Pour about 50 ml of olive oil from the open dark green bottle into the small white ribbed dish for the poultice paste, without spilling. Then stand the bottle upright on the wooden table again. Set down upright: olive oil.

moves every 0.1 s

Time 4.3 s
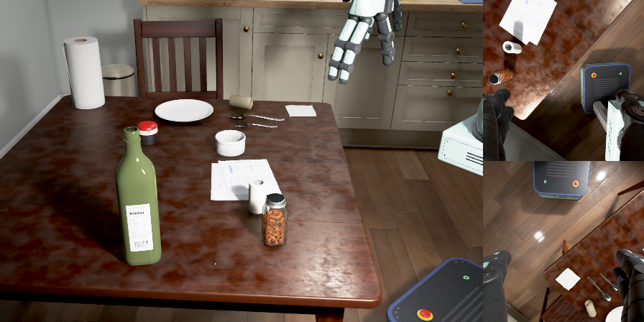C528 R605592638500600500426500433152t500408677i515590678m485590678e690500625 L571587532500600500574500567152t500592677i515409678m485409678e645490491

hold
L499501499501499501500t500496500i500504500m500504500
L497502498501498502500t500493500i500508500m500508500
L492504495503495504500t500490500i500510500m500510500
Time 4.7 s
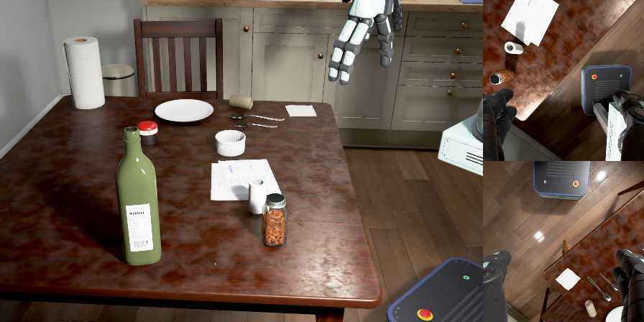C528 R605592638500600500426500433152t500408677i515590678m485590678e690500625 L570588531498600501573501569149t500587677i515416678m485416678e645490491

L487506491505492507500t500489500i500510500m500510500
L481509486507488510500t500490500i500510500m500510500
L475512483509485513500t500493500i500504500m500504500
L468516478511482515500t500500499i500504500m500504500
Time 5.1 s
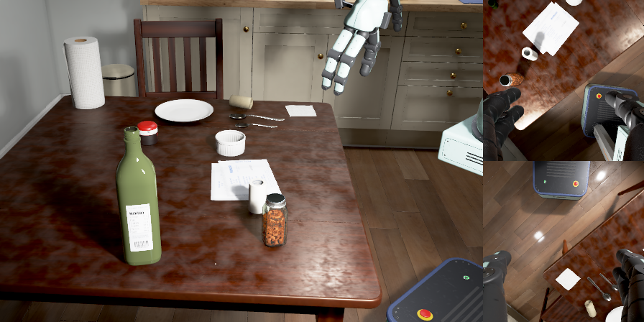C528 R605592638500600500426500433152t500408677i515590678m485590678e690500625 L561592526482598510559503581127t500575677i515425678m485425678e650490490

L463519474511479516500t500501500
L460520472511477516500t500499500e497501498
L459521472510477516500t500498501i500502500m500502500
L458522472509478516500t500499500i500499500m500499500
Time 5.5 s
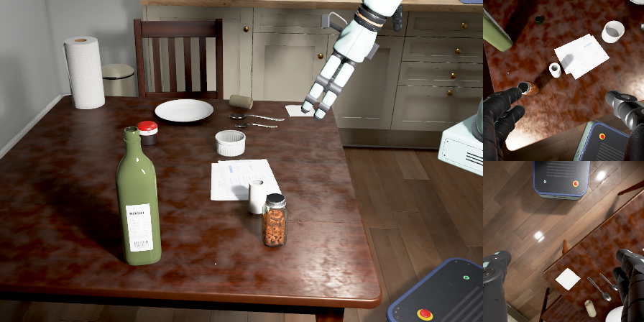C528 R605592638500600500426500433152t500408677i515590678m485590678e690500625 L544600514458590513530500595125t500575677i515427678m485427678e648490490

L456523470507479516500t500498500i500501500m500501500
L456523470505481515500t500491501i500506501m500506501
L458521473504484514500t500499500i500501500m500501500
L462519476503486513500i500499500m500499500
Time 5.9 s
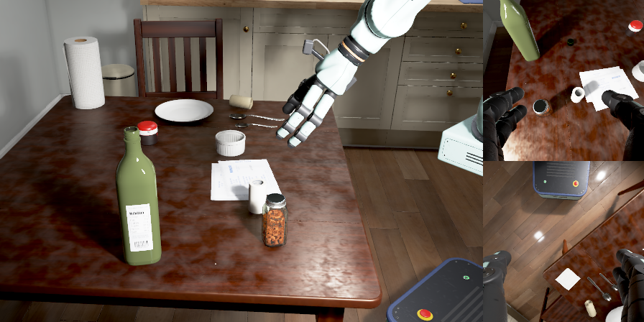C528 R605592638500600500426500433152t500408677i515590678m485590678e690500625 L526609502439579506505496600119t500571678i515430679m485430679e633490494

L462519476502487513500
L457522472500487514500
L451525470499487516500
R500500500 L449527471498489517500
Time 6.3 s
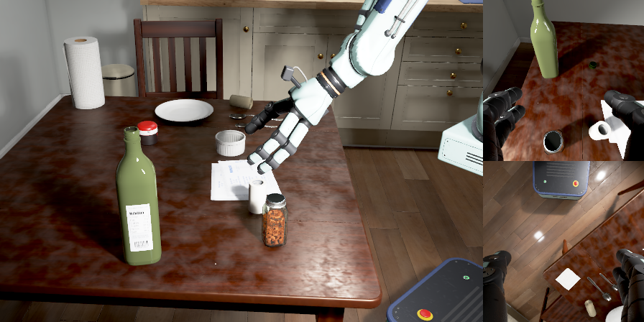C528 R605592638500600500426500433152t500408677i515590678m485590678e690500625 L508618490424565494488496599124t500574677i515428679m485428679e612496496

L450525475497491517500
L452524478496493517500
L454523482495495516500
L461520487496497514500
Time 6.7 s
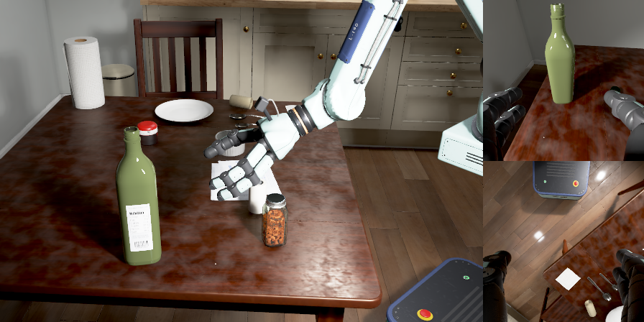C528 R605592638500600500426500433152t500408677i515590678m485590678e690500625 L489627480413547484481498598124t500574677i515428679m485428679e588511496

L468516491496499511500
L478510495497499507500
L486506498498500505500
L493503500
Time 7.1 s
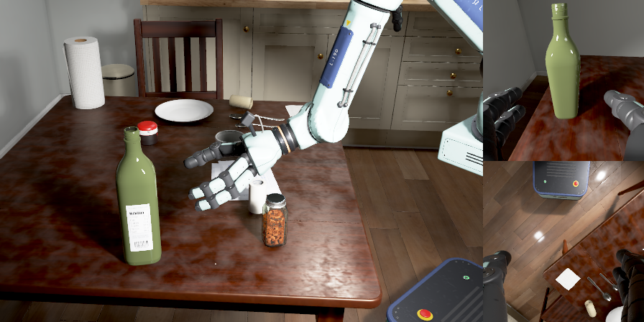C528 R605592638500600500426500433152t500408677i515590678m485590678e690500625 L480631477409538482480500598124t500574677i515428679m485428679e578522495

hold
hold
hold
L496501500t500497500i500502500m500502500
L490503499t500493500i500505500m500505500
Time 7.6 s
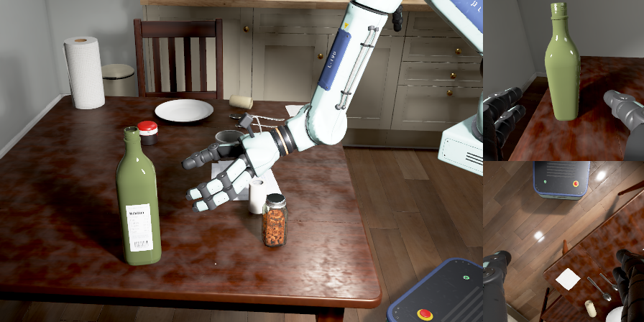C528 R605592638500600500426500433152t500408677i515590678m485590678e690500625 L479631477409537482480500598122t500573677i515428679m485428679e577523495

L481506498t500490500i500509500m500509500
L473508497t500490500i500511500m500511500
L467510496i500511500m500511500
L464512495t500495500i500511500m500511500
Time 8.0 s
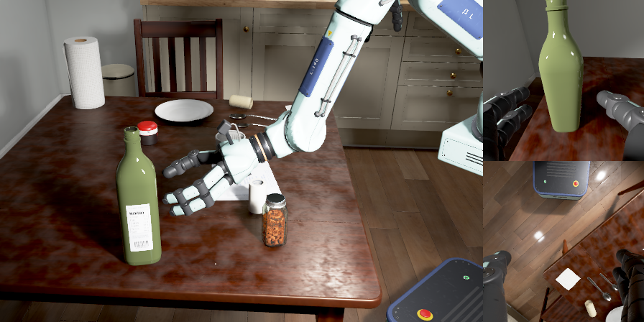C528 R605592638500600500426500433152t500408677i515590678m485590678e690500625 L467635476409538482480500598099t500562677i515440678m485440678e572529495

L465513494t500496500i500511500m500511500
L468513494t500494500i500511500m500511500
L475511496500499500500t500493500i500511500m500511500
L481508497t500492500i500511500m500511500
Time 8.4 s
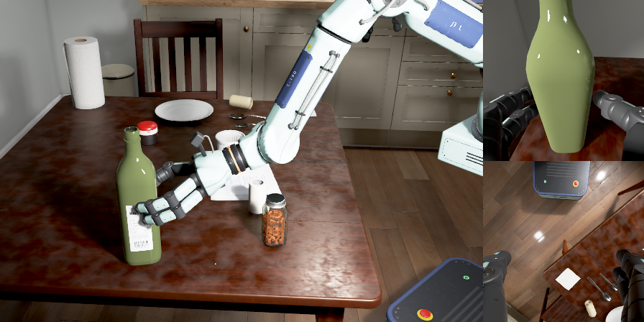C528 R605592638500600500426500433152t500408677i515590678m485590678e690500625 L455640473409538481480500598080t500556677i515452678m485453678e566538496

L488504499t500492500i500505500m500505500
L493502500t500491500i500499500m500499500
Lt500500499i500501499m500501499
R500500500 Lt500491498i500510498m500510498
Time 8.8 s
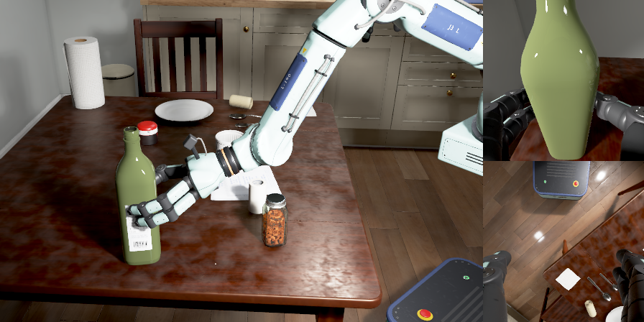C528 R605592638500600500426500433152t500408677i515590678m485590678e690500625 L452641472409538481479500598074t500550677i515454678m485453678e564541496

L499500500t500481497i500521497m500521497
Lt500472494i500526495m500526495
hold
L500500501t500470494i500525495m500525495
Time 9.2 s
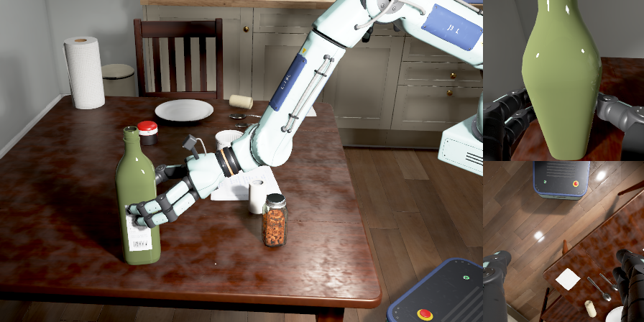C528 R605592638500600500426500433152t500408677i515590678m485590678e690500625 L452641472409538481479500598070t500549676i515457678m485456678e564541496

hold
L500499501
L500497501
L501492502500501500500
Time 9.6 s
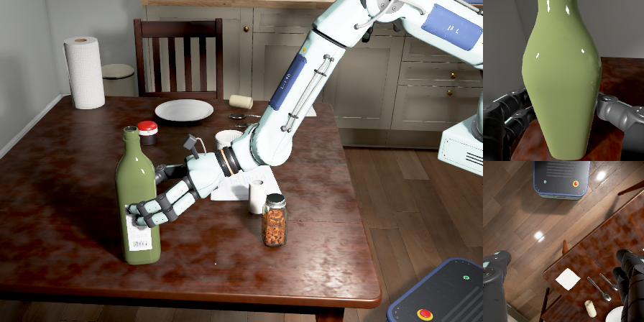C528 R605592638500600500426500433152t500408677i515590678m485590678e690500625 L452641472409538481479500598070t500549676i515457678m485456678e564541496

L502485505
L506477515500503501500
L512471528500505501500
L517472540500508501500e514473510
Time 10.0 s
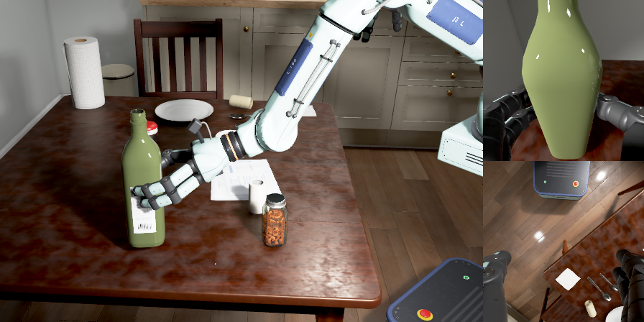C528 R605592638500600500426500433152t500408677i515590678m485590678e690500625 L455633481408538486485500599070t500549676i515457678m485456678e568535497

R501500501 L520478548500509500500e513476511
L521486551498510500500e510481512
L521491553494510500500e507486514
L521494554491510501500e505489518
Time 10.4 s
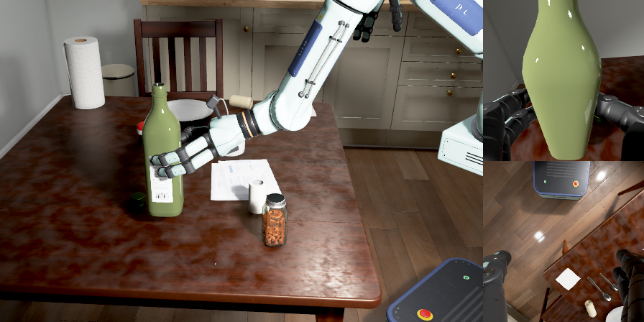C528 R605592638500600500426500433152t500408677i515590678m485590678e690500625 L463629503407538497499506600070t500549676i515457678m485457678e572526503

L522496554488510501500
L522498553486510501500
L521498552484510502500
L520500551483510503500
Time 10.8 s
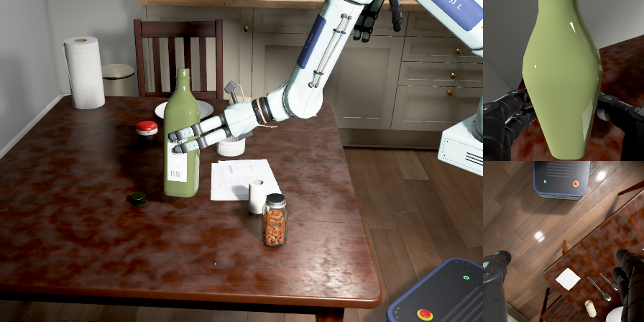C528 R605592638500600500426500433152t500408677i515590678m485590678e690500625 L471629525407536502513526596070t500550676i515457678m485457678e573523512

L519503547482509504500
L518506543482507504500
L517508539481506505500
L515510536481506506500
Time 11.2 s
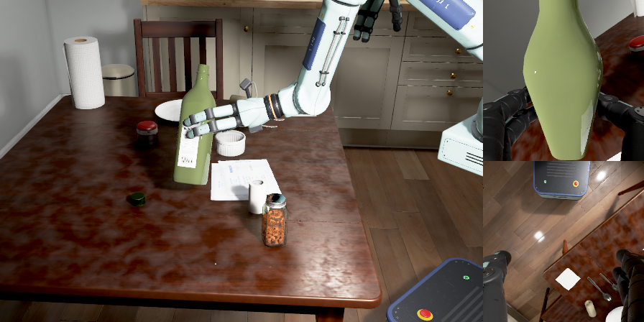C528 R605592638500600500426500433152t500408677i515590678m485590678e690500625 L477632543405532503520551583070t500550676i515458678m485457678e571525525

L513511532481505506500
L512511528481505506500
L511510525481504506500
L509509521481503507500
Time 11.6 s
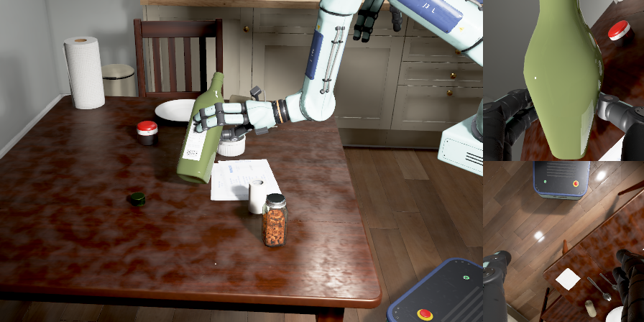C528 R605592638500600500426500433152t500408677i515590678m485590678e690500625 L481637554404526501521573565070t500551676i515459678m485458678e567532538

L507509518481502508500
L506509514481502508500i500522495m500522495
L505509510481501507500
L503508506483500506500
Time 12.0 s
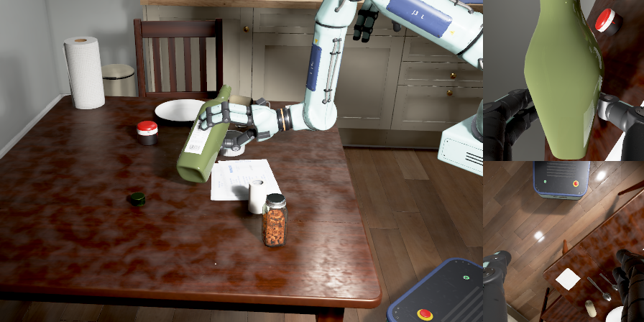C528 R605592638500600500426500433152t500408677i515590678m485590678e690500625 L483642559402518498515589543070t500551676i515459678m485459678e565541550

L502507503485500506500
L501505501489500505500
L501503499492500503500
L501500499496500502500
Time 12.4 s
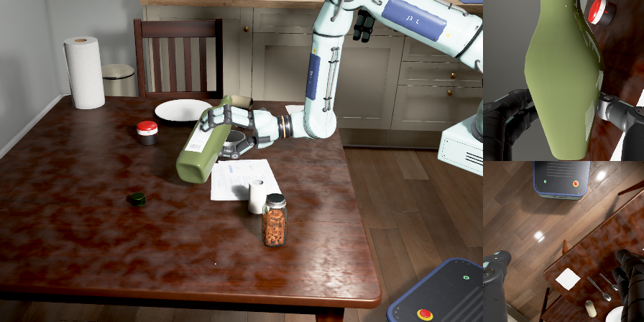C528 R605592638500600500426500433152t500408677i515590678m485590678e690500625 L483645560401513496511595530070t500552676i515459678m485459678e564548556

L501499500
L501498500498500501500
hold
hold
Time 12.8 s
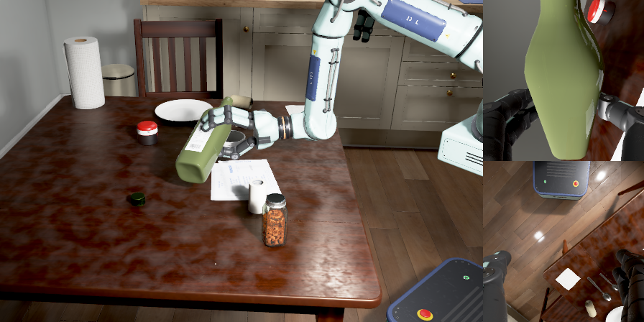C528 R605592638500600500426500433152t500408677i515590678m485590678e690500625 L483645560401512496510595529070t500552676i515459678m485459678e564548556

hold
L500498500
L500498500499500501500
L501499500498500501500
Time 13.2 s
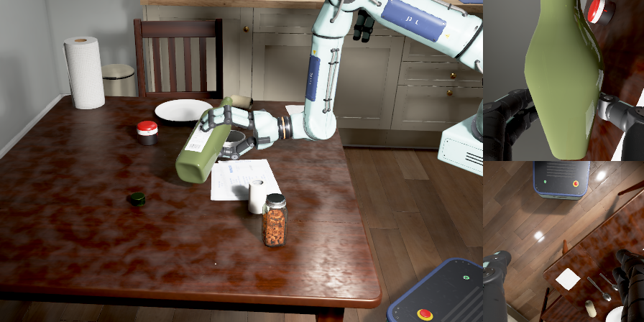C528 R605592638500600500426500433152t500408677i515590678m485590678e690500625 L483645560401512496510595529070t500552676i515459678m485459678e564549556

L502500500496500502500
L502502500495500502500
L501503500494500503500
L501505499492500503500
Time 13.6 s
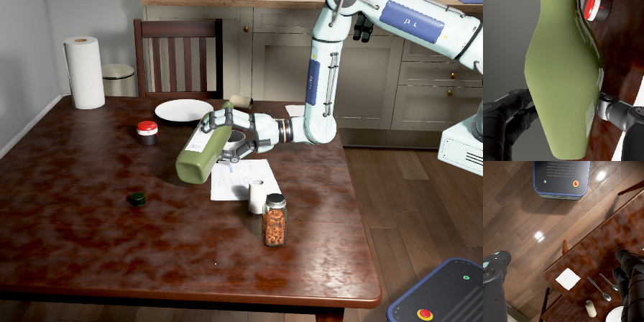C528 R605592638500600500426500433152t500408677i515590678m485590678e690500625 L483647560401509495508597523070t500552676i515459678m485459678e564551558

L501505499492500503500
L501505499493500503500
L501505499493500503500
L501505500493500503500
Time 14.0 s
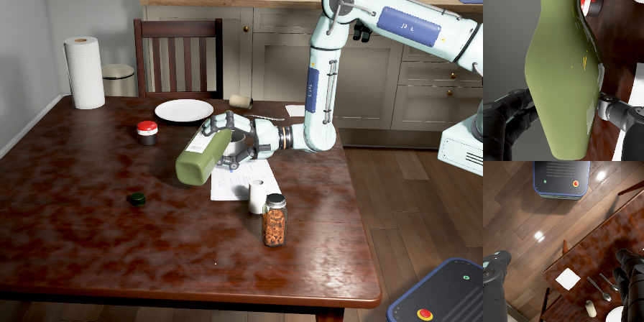C528 R605592638500600500426500433152t500408677i515590678m485590678e690500625 L483650559400506494505599513070t500552676i515459678m485459678e563557561

L500503500494500503500
L500501500494500503500
L501500500495500502500
L501498500495500502500
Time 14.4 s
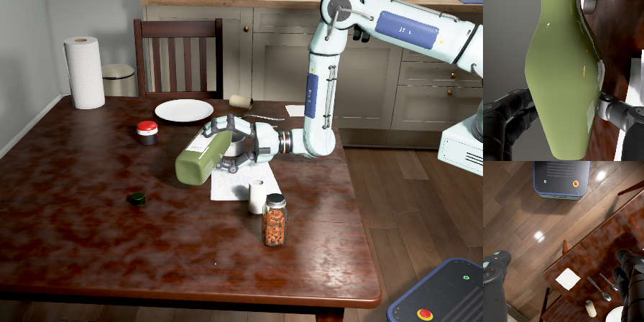C528 R605592638500600500426500433152t500408677i515590678m485590678e690500625 L483651559400503494502600507070t500552676i515459678m485459678e563561563

L501496500495500502500
L501495500496500502500
L501495500497500501500
L500495500497500501500
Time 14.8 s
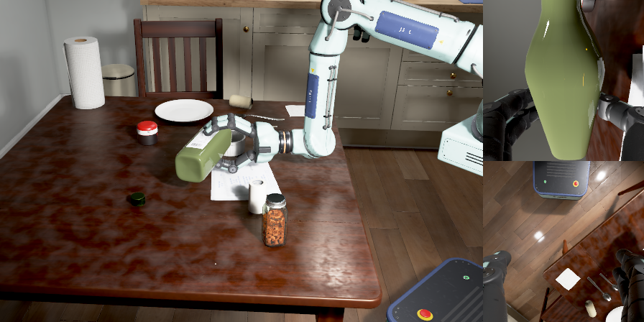C528 R605592638500600500426500433152t500408677i515590678m485590678e690500625 L483650559400501494501600502070t500552676i515459678m485459678e563561564

L500494501497500502500
hold
L501496500498500501500
L501496500
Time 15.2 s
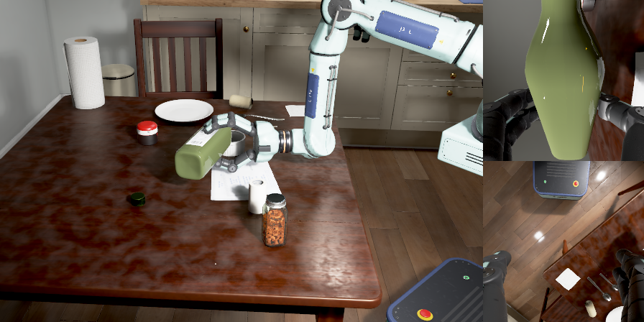C528 R605592638500600500426500433152t500408677i515590678m485590678e690500625 L483649559400500494500600499070t500552676i515459678m485459678e564561565

L501496500
hold
hold
hold
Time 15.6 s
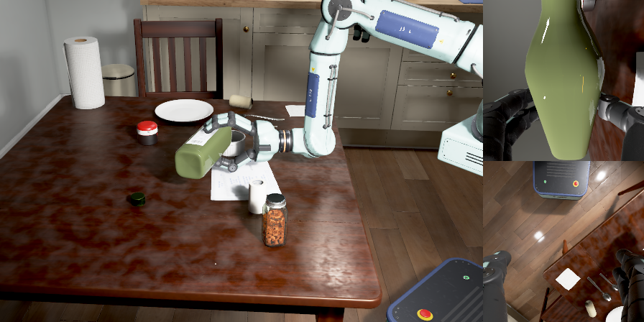C528 R605592638500600500426500433152t500408677i515590678m485590678e690500625 L483649559400500494500600499070t500552676i515459678m485459678e564561565

hold
L501497500
L501496500
hold
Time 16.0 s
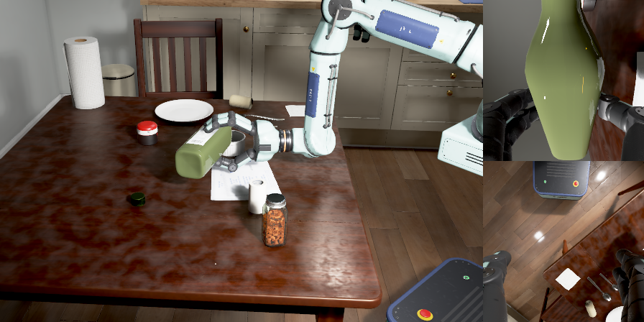C528 R605592638500600500426500433152t500408677i515590678m485590678e690500625 L483649559400500494500600499070t500552676i515459678m485459678e564561565

hold
hold
hold
hold
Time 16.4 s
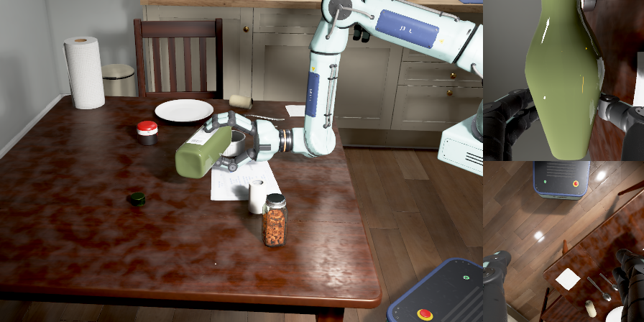C528 R605592638500600500426500433152t500408677i515590678m485590678e690500625 L483649559400500494500600499070t500552676i515459678m485459678e564561565

hold
hold
hold
hold
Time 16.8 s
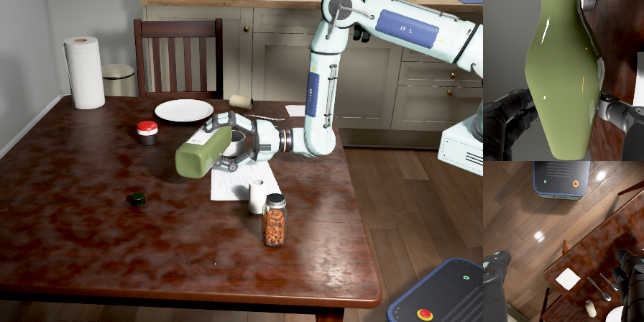C528 R605592638500600500426500433152t500408677i515590678m485590678e690500625 L483649559400500494500600499070t500552676i515459678m485459678e564561565

hold
hold
hold
hold
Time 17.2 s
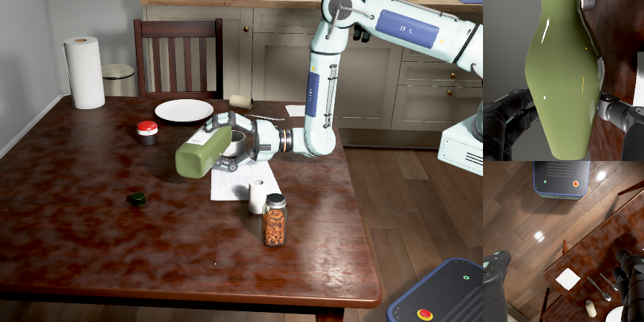C528 R605592638500600500426500433152t500408677i515590678m485590678e690500625 L483649559400500494500600499070t500552676i515459678m485459678e564561565

hold
hold
hold
hold
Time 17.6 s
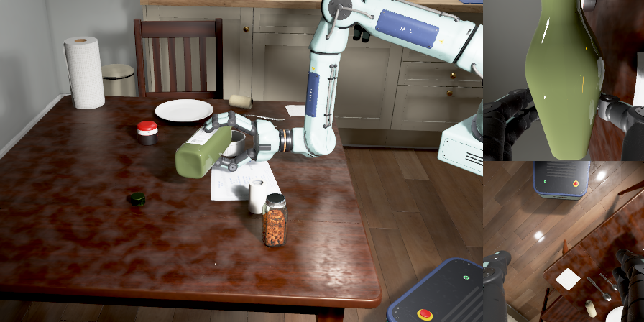C528 R605592638500600500426500433152t500408677i515590678m485590678e690500625 L483649559400500494500600499070t500552676i515459678m485459678e564561565

hold
hold
hold
hold
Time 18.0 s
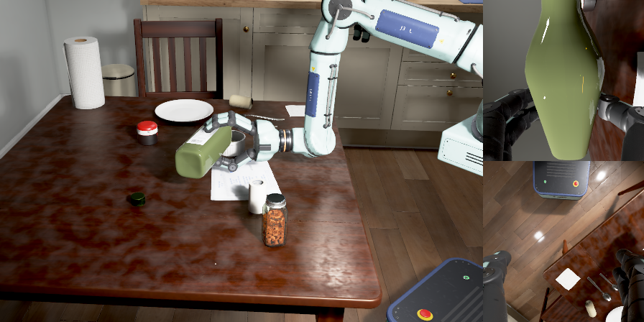C528 R605592638500600500426500433152t500408677i515590678m485590678e690500625 L483649559400500494500600499070t500552676i515459678m485459678e564561565

hold
hold
hold
L500502499503500499500
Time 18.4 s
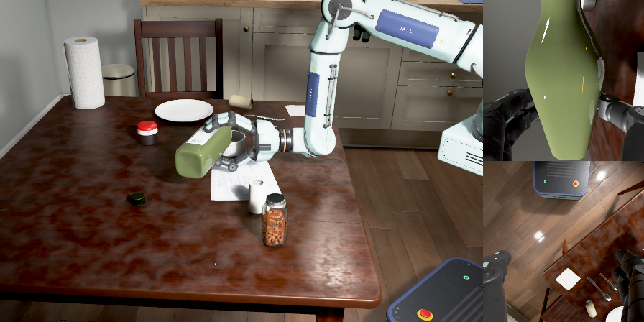C528 R605592638500600500426500433152t500408677i515590678m485590678e690500625 L483649559400500494500600499070t500552676i515459678m485459678e564561565

L500504499508500497500
L501497500513500495500
L501486501517500494500
L501478501518500494500
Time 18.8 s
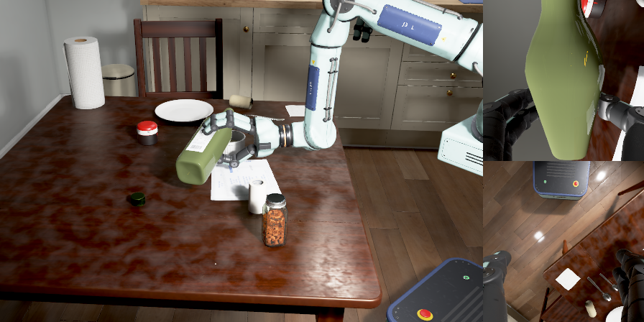C528 R605592638500600500426500433152t500408677i515590678m485590678e690500625 L483647559400508495507598520070t500552676i515459678m485459678e563555561

L501478501518500493500
L501481500517500493500
L500483498517500494500
L499485495518500494500
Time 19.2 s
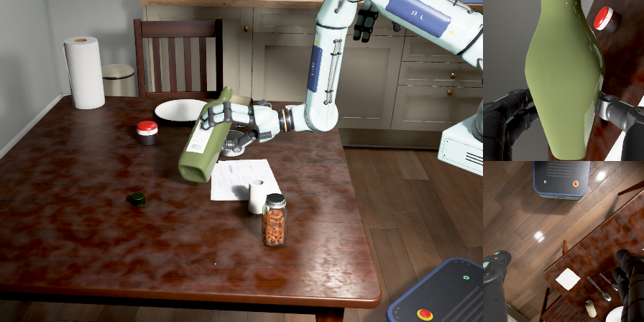C528 R605592638500600500426500433152t500408677i515590678m485590678e690500625 L483641559402518498515588546070t500552676i515459678m485459678e565542552

L496486491518499494500
L495487486517498494500
L494486483517498494500
L493486479517498494500
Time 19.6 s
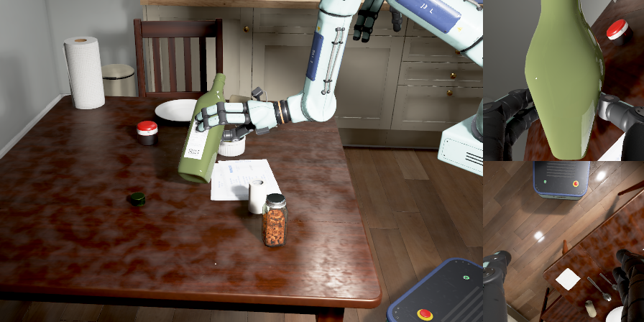C528 R605592638500600500426500433152t500408677i515590678m485590678e690500625 L481637553404527501520571568070t500552676i515459678m485459678e567533541

L492486476517497495500
L490485473517496495500
L488485470517495495500
L487485466517495496500
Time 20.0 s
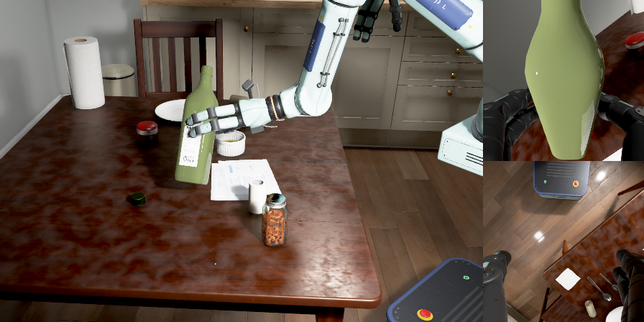C528 R605592638500600500426500433152t500408677i515590678m485590678e690500625 L477632541406533503520549585070t500552676i515459678m485459678e570526527

L487487463517494496500
L485489459517493496500
L483491456517492497500
L482494452517492498500
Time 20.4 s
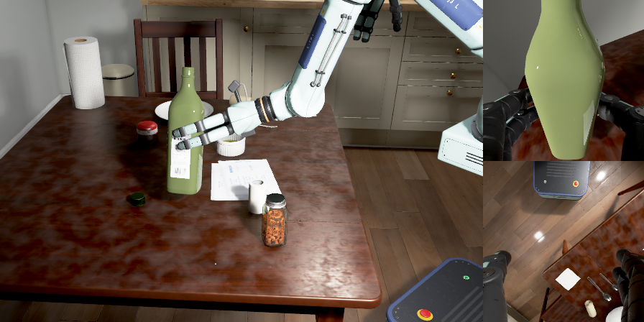C528 R605592638500600500426500433152t500408677i515590678m485590678e690500625 L470629524407536502512525596070t500552676i515459678m485459678e572523515

L481496449516491499500
L481497447514491499500
L481497449512491499500
L481498449509490500500
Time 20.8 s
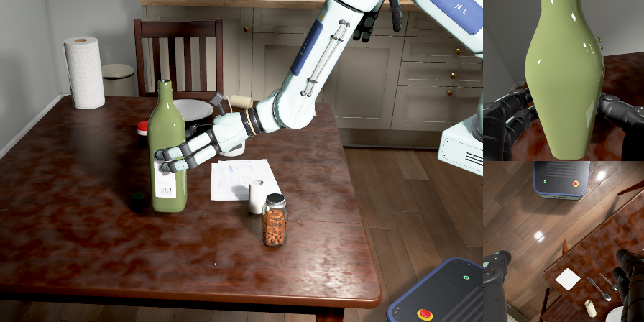C528 R605592638500600500426500433152t500408677i515590678m485590678e690500625 L463629502407538497499505600070t500552676i515459678m485459678e572525504

L481500449507490500500
L481505449504490501500
L482509451501490501500
L485515457500491501500
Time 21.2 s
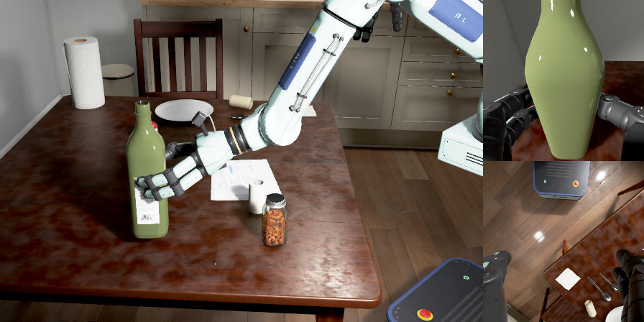C528 R605592638500600500426500433152t500408677i515590678m485590678e690500625 L455633480408537486485500599070t500552676i515459678m485459678e569532498

L488518466500493500500
L493518479500496500500
L497513491
L500507498499499501500
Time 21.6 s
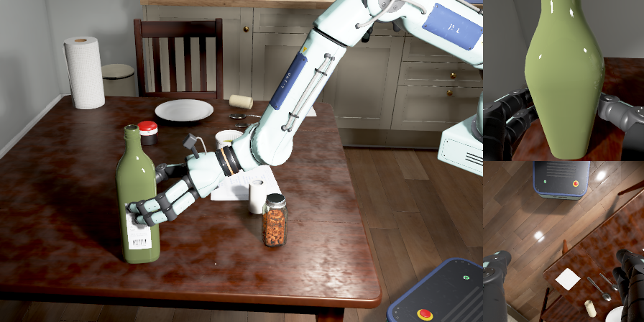C528 R605592638500600500426500433152t500408677i515590678m485590678e690500625 L452641472409538482480500598070t500552676i515459678m485459678e565540496

L501501501e497503505
Le498501504
L502500501
hold
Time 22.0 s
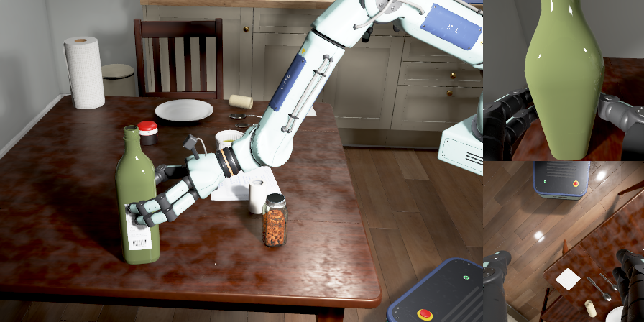C528 R605592638500600500426500433152t500408677i515590678m485590678e690500625 L452641472409537481480501598070t500551676i515459678m485459678e564541497

hold
L501497501
L501493501
L502486504500501500500
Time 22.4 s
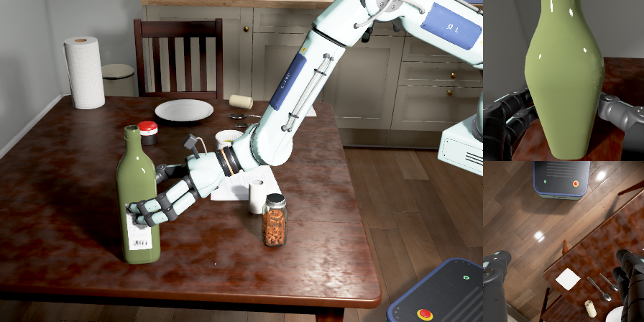C528 R605593638500600500426500433152t500408677i515590678m485590678e690500625 L452640473409538481480501598070t500551676i515459678m485459678e564541497

L504479509500502500500
L510473522500504500500
L515473535500506501500
L519478546500509501500
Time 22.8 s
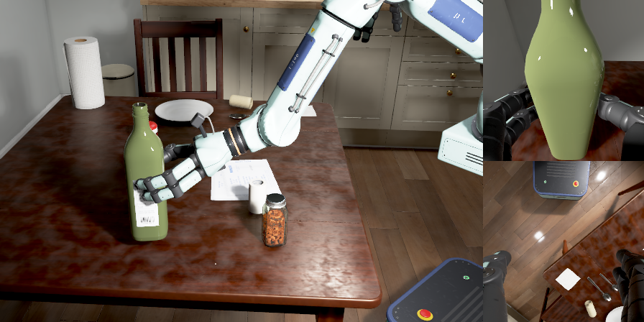C528 R605592638500600500426500433152t500408677i515590678m485590678e690500625 L456631483408537487486501599070t500551676i515459678m485458678e569532498

L521484550499510500500
L521489553496510500500
L521493554493510500500
L522496554489510501500
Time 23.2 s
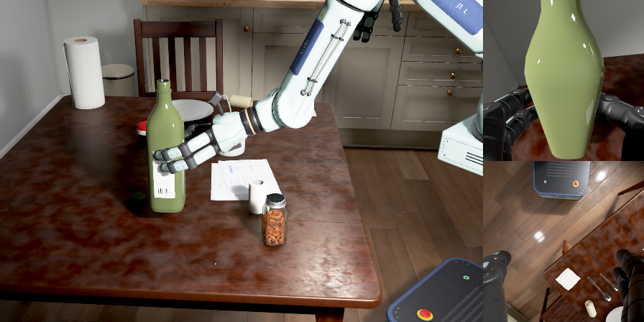C528 R605592638500600500426500433152t500408677i515590678m485590678e690500625 L464628506407538498501508600070t500551676i515459678m485459678e573525503

L522498554487510501500e502493526
L522498553485510502500e501494528
L521498552483510503500e500497529
L520502548482509503500
